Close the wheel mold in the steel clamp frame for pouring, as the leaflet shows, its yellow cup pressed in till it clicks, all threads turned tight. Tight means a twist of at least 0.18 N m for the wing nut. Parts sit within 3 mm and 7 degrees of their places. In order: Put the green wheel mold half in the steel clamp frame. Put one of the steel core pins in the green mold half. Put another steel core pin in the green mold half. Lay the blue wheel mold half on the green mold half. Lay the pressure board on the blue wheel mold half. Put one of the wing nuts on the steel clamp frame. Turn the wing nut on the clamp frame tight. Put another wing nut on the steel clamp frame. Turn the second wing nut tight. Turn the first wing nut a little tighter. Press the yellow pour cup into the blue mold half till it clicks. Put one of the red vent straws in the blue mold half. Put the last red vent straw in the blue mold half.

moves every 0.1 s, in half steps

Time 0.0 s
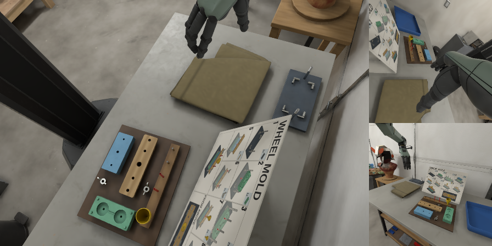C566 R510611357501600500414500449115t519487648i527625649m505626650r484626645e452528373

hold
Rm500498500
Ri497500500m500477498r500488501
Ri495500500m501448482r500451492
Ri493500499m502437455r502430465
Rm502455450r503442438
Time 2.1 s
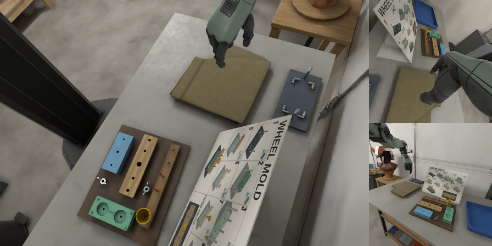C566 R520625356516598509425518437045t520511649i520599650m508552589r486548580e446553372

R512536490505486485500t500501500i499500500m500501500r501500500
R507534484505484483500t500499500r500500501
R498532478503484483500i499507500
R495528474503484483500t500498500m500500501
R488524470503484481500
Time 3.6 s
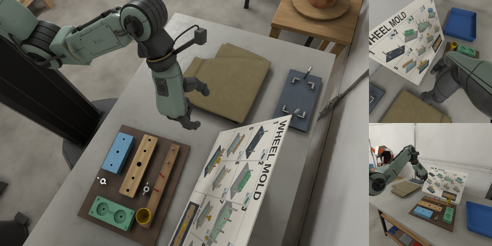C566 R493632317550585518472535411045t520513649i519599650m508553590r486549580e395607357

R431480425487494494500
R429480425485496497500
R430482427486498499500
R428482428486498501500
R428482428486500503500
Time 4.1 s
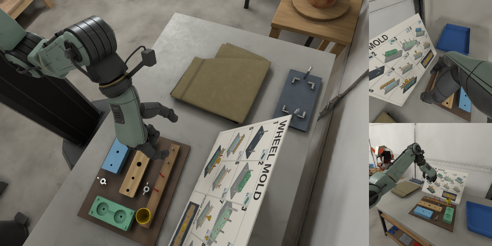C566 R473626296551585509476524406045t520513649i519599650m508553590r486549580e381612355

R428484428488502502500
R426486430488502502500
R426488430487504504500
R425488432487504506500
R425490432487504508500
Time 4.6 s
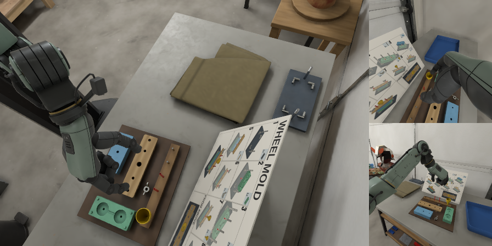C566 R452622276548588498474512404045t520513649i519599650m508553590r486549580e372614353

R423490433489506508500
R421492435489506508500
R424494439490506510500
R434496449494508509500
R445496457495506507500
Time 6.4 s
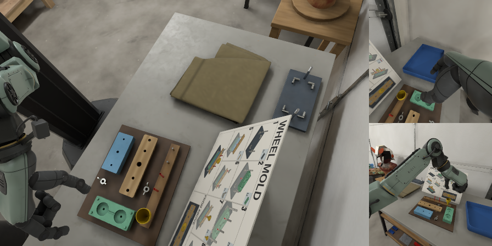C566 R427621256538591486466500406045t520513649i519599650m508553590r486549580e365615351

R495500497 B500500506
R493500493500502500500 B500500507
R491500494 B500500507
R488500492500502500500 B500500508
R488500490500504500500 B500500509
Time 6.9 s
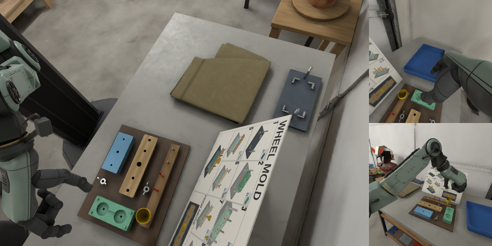C566 R428621256538591487467500405045t520513649i519599650m508553590r486549580e366615351

R486498490 B500500510
R486500488500504500500 B500500511
R483500487500504500500 B500500512
R483500487500504500500 B500500513
R481500485500504500500 B500500513
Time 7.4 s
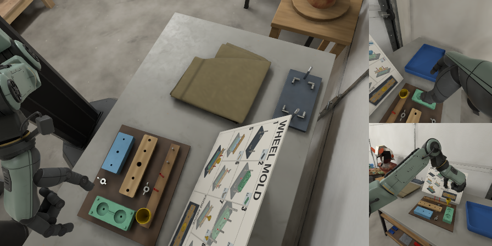C566 R429621257539591487468500405045t520513649i519599650m508553590r486549580e366615352

R479500484500506500500 B500500514
R479498484500506500500 B500500515
R476500482500506500500 B500500516
R476500480500506500500 B500500517
R474500480498506502500 B500500518
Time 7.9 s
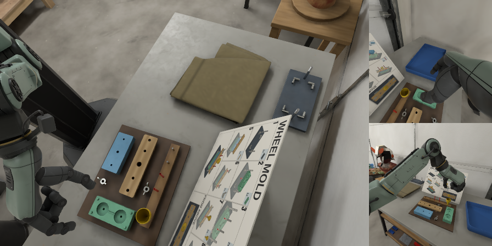C566 R430621258539591488469501405045t520513649i519599650m508553590r486549580e367615352

R472500479498506502500 B500500518
R472500479500508500500 B500500518
R471500477500508500500 B500500519
R469500475500508500500 B500500520
R469500475500508500500 B500500521
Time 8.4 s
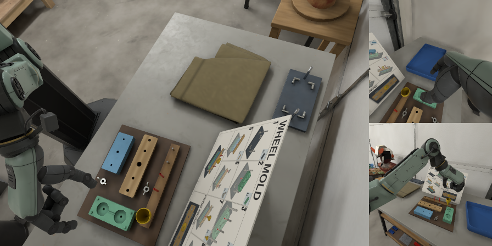C566 R430621258539591488469500405045t520513649i519599650m508553590r486549580e368615353

R469500475500508500500 B500500521
R467500474498508500500 B500500522
R464498472498508500500 B500500522
R464500472500510500500 B500500522
R464500472500510500500 B500500523
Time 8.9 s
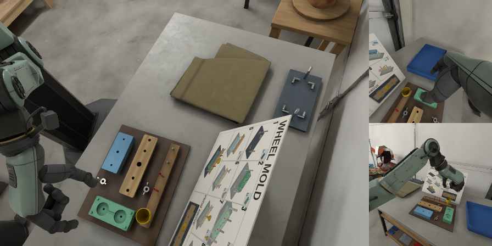C566 R431620259539591488470500405045t520513649i519599650m508553590r486549580e368615354

R464500472500508502500 B500500524
R462500470500508502500 B500500523
R462500470500510500500 B500500523
R462500470498510500500 B500500524
R462498468498510500500 B500500525
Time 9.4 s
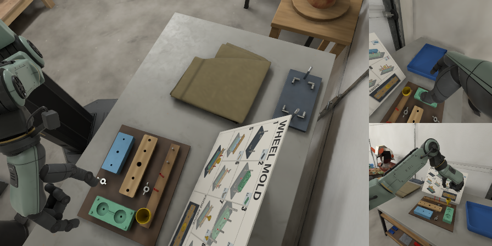C566 R431621259539591488470500405045t520513649i519599650m508553590r486549580e369614355

R462500468500510500500 B500500525
R462500468500510500500 B500500524
R460500469500510500500 B500500524
R460500469500510500500 B500500525
R460500469498510502500 B500500525
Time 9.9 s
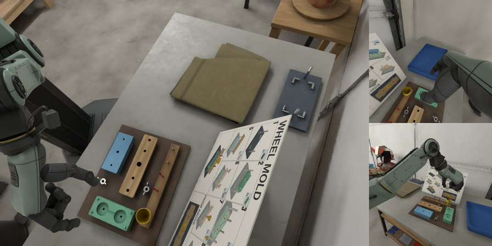C566 R432621259540591489471501404045t520513649i519599650m508553590r486549580e370614355

R460500469498512502500 B500500525
R460500469500512500500 B500500525
R459500467500510500500 B500500525
R459500467500510500500 B500500524
R459498467500510500500 B500500524
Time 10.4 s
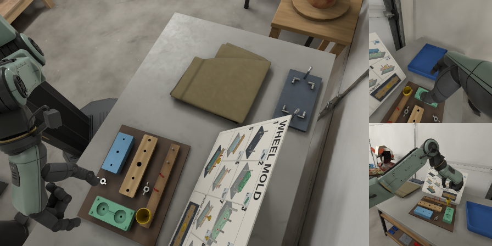C566 R432621260539591488470501405045t520513649i519599650m508553590r486549580e370613356

R460498469498510500500 B500500524
R462500468498510500500 B500500524
R462500468500510502500 B500500523
R462498468500510502500 B500500523
R462500470500510500500 B500500523
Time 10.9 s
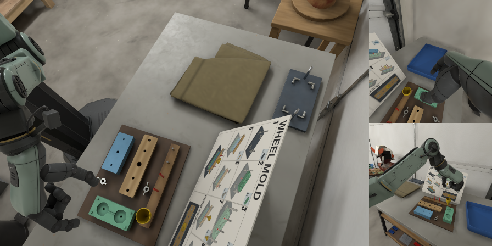C566 R432620259539591488470500405045t520513649i519599650m508553590r486549580e370613356

R462502470500510500500 B500500523
R462500470498510500500 B500500522
R464498472498508500500 B500500521
R464500472500508500500 B500500521
R464500470500510500500 B500500520
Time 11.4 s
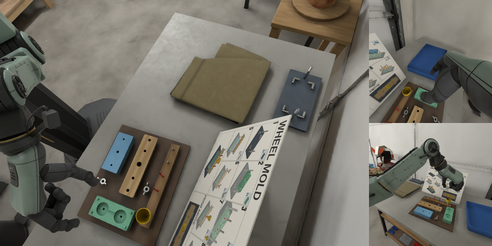C566 R431621259539591488470500405045t520513649i519599650m508553590r486549580e370613357

R466500472500510500500 B500500520
R467500474500508502500 B500500519
R467500476498508502500 B500500519
R467500476498508500500 B500500518
R469500477500508500500 B500500517
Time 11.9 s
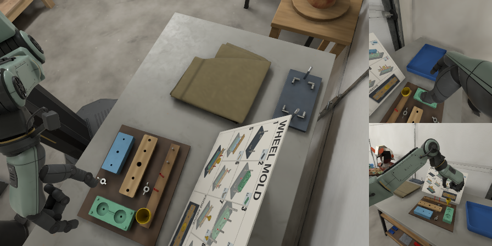C566 R431621259539591488470500405045t520513649i519599650m508553590r486549580e370612357

R471498477500508500500 B500500516
R471500477500506500500 B500500516
R472500479500506500500 B500500515
R474500480500506500500 B500500514
R476500480500506500500 B500500513
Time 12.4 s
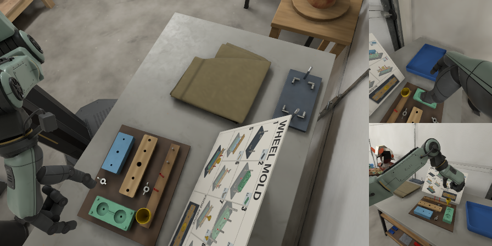C566 R430621258539591488469500405045t520513649i519599650m508553590r486549580e370612357

R478500482500506500500 B500500513
R479500484498506500500 B500500512
R479500484498506502500 B500500511
R481500485500506500500 B500500510
R481498487500504500500 B500500509
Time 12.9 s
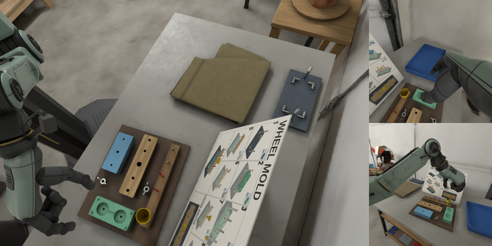C566 R430621258539591487468500405045t520513649i519599650m508553590r486549580e370611357

R483498487500504500500 B500500508
R485498486500504500500 B500500507
R486500488 B500500506
R488500492500502500500 B500500505
R491500494500504500500 B500500504
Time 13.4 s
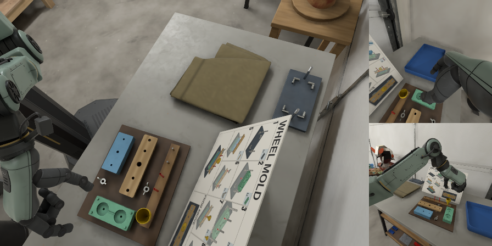C566 R429621257539591487468500405045t520513649i519599650m508553590r486549580e370611357

R491500494 B500500503
R493500495 B500500502
R495500495500502500500
R493500493
R491500494 B501500500
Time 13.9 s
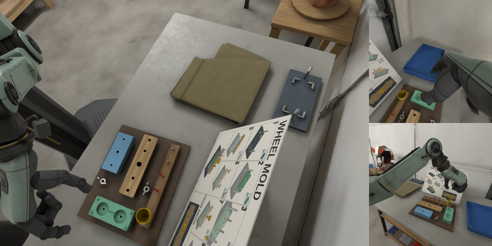C566 R427621256539591487467500406045t520513649i519599650m508553590r486549580e370611356

R491500496 B502500500
R491500496 B504500500
R491500494 B505500500
R489500494 B507500500
R486498492 B508500500
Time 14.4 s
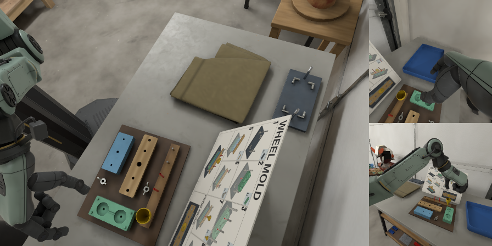C566 R427621255539591487467500406045t520513649i519599650m508553590r486549580e371611357

R486500490 B509500500
R484500489498502500500 B510500500
R480500489 B511500500
R480500489 B512500500
R479500486 B513500500
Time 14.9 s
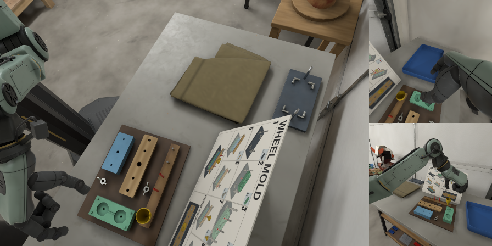C566 R426621255538591486466500406045t520513649i519599650m508553590r486549580e374611360

R477500484 B514500500
R475500484 B514500500
R475500484 B515500500
R473498485 B516500500
R472498483 B516500500
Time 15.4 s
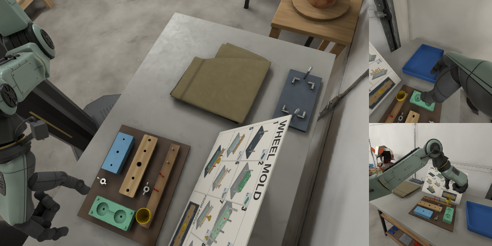C566 R426621255538591486466500406045t520513649i519599650m508553590r486549580e379611362

R472500483 B516500500
R472500483 B517500500
R472500483 B517500499
R472500483 B516500500
R473500485 B516500500
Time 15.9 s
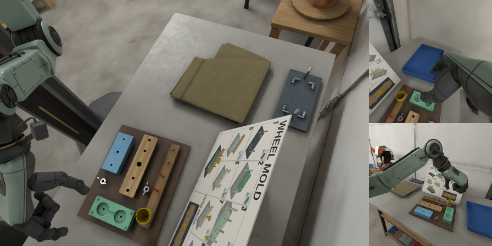C566 R426621255538591486466500406045t520513649i519599650m508553590r486549580e384610364

R472498483 B516500500
R472498483 B515500500
R475500484 B515500500
R475500484 B514500500
R477500486 B513500500
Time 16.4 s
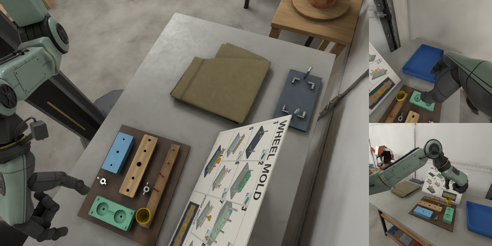C566 R426620255538591486466500406045t520513649i519599650m508553590r486549580e389610366

R479500487 B513500500
R479500487 B512500500
R482500489 B511500500
R484500491 B510500500
R486500490 B508500500
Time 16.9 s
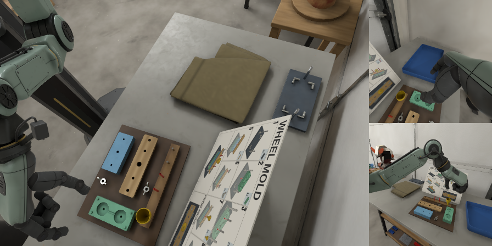C566 R426621255538591486466500406045t520513649i519599650m508553590r486549580e393609368

R486498492 B507500500
R489498494 B506500500
R491500496 B505500500
R495500497
R498500498 B502500500
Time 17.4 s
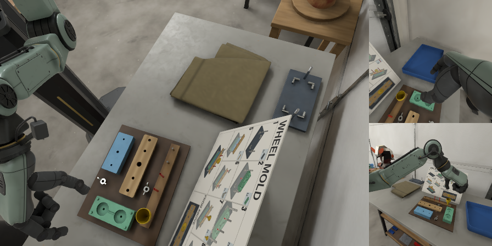C566 R426620255538591486466500406045t520513649i519599650m508553590r486549580e395609368

R498500498
hold
hold
R500502500
R500508500e500508500
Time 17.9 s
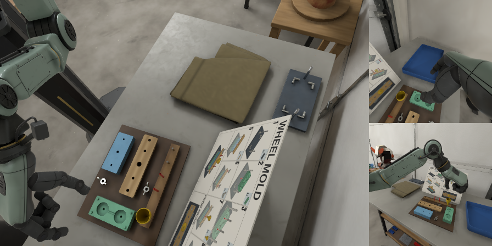C566 R426621255538591486466500406045t520513649i519599650m508553590r486549580e395609369

R500520500e500522500
R500534500e500536500
R500544500e500542502
R500552500e499544504
R500550500e499542504
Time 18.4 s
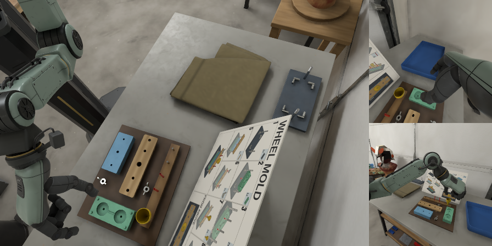C566 R426633255538591486466500406045t520513649i519599650m508553590r486549580e395618369

R500540502e500540502
R500536502e500540500
R500538500e500540500
R500538500e500540500
R500538500e500540500
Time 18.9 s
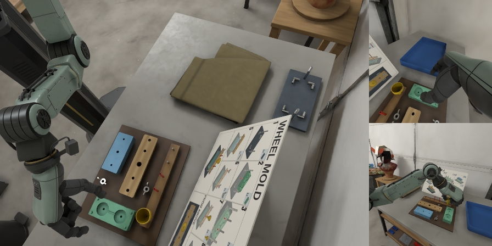C566 R426643255538591486466500406045t520513649i519599650m508553590r486549580e395629369

R500542500e500540500
R500540500e500540500
R498538500e500540500
R498536500e500540500
R500536500e500540498
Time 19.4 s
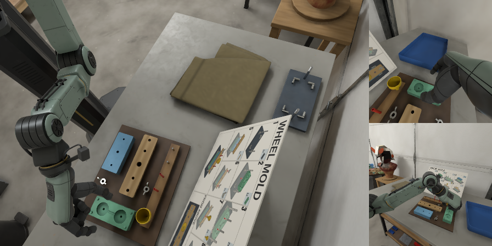C566 R426654255538591486466500406045t520513649i519599650m508553590r486549580e395640369

R500532500e501540496
R500520500e501528496
hold
hold
hold
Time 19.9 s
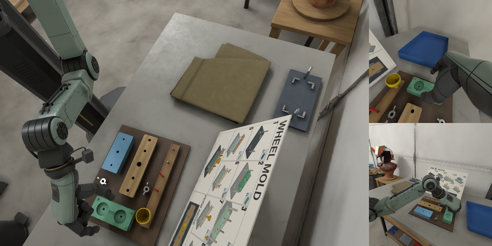C566 R426658255538591486466500406045t520513649i519599650m508553590r486549580e395646368

hold
hold
R500518502
R501536504
R503544504
R502544502
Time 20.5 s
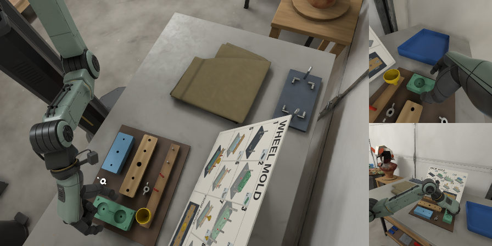C566 R427664255538591486466500406045t520513649i519599650m508553590r486549580e394647371

R500538502
R500526502500500500500
R500514500
hold
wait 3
Rt499504500i500496500
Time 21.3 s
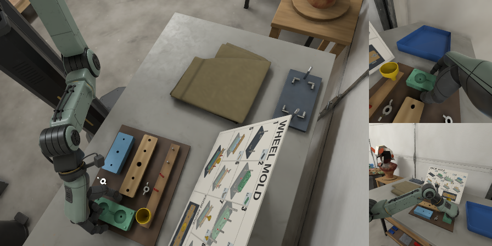C566 R427670256538591486466500406045t520513649i519599650m508553590r486549580e394648373

Rt499506500i500495500
Rt500505500i500495500
Rt500504500i500495500
Rt500504500i500495500
Rt500504500i500495500
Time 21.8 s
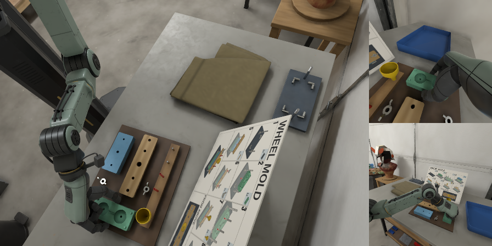C566 R427670256538591486466500406034t519519649i519592650m508553590r486549580e394648373

Rt500499500i501500500
Rt501508499i501491499m500500498r500500498
Rt502518497i503481497m500499496r500500496
Rt502525495i503475495
R500488502500498500500m500500496r500500496
R500470502500496500500t502526494i503474494m500500496r500500497
R503444504500492500500m500500496r500500497
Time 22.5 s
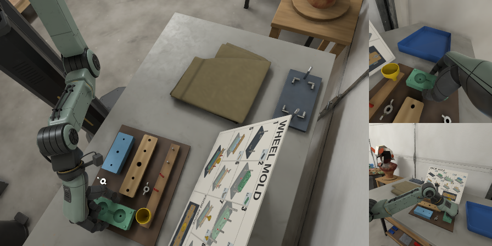C566 R427668256538591486467500405031t519521648i520590650m508552584r486549574e394648372

R506420509500486500500t502526495m500500496r500501497
R517414525500480500500
R533426547502478500500m500500496r500501497
R548444564502478500500
R558458575500478500500m500501497r500501497
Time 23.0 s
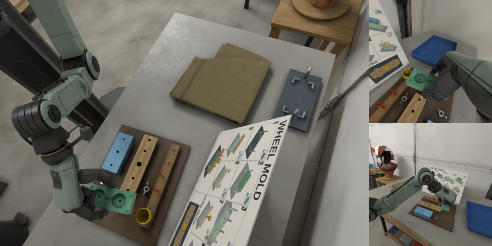C566 R434648266540591493484500401031t519522649i519590650m508552578r486550570e395646370

R565470580500478500500
R567478579502478500500
R569484577502476500500
R573486576502476500500
R575488576502478500500
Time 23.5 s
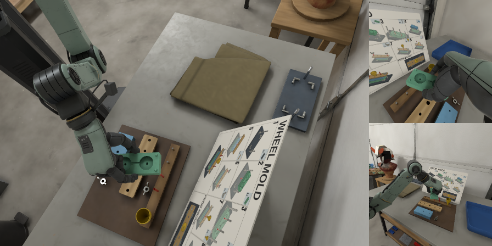C566 R452642287540592501504499400031t519522649i519590650m508553576r486551568e400649377

R578490573502478498500
R580492571502476498500
R579492567502478500500
R583492564502478500500
R585492564502478500500
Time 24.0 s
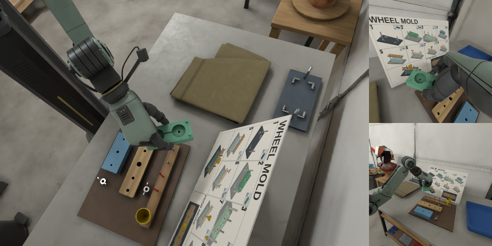C566 R475640307539592509525500403031t519522649i519590650m508553576r486551568e406649381

R586492560502478498500
R588494557502478498500
R589494555500478500500
R591494553500478500500
R594494548500478498500
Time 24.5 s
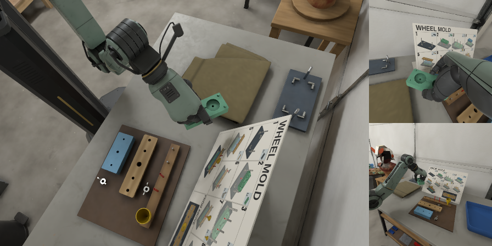C566 R499639323536592518544500410031t519522649i519590650m508553576r486551568e416646381

R594496546502478498500
R595496544502478498500
R597498539500478498500
R598500537500478498500
R600500535500480498500
